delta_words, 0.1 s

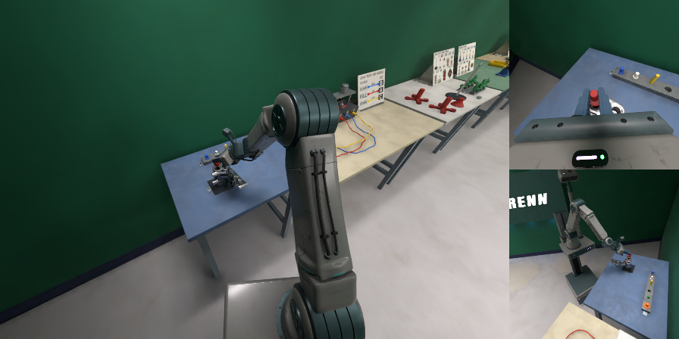R -169 546 620, -73 58 36, 44 0 90, 15. Camera 1526, 0 70 71, 100 0 0

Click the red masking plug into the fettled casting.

R down 5 close 15
